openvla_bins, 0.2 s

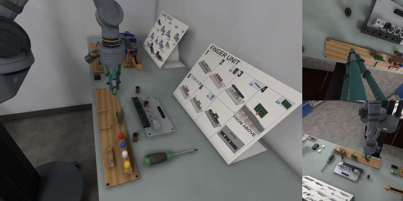R -164 -53 714, -9 78 62, 98 19 -10, 19. Base. Camera 493, 8 -78 -62

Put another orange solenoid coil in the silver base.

165 129 108 128 128 128 19 128 128 128
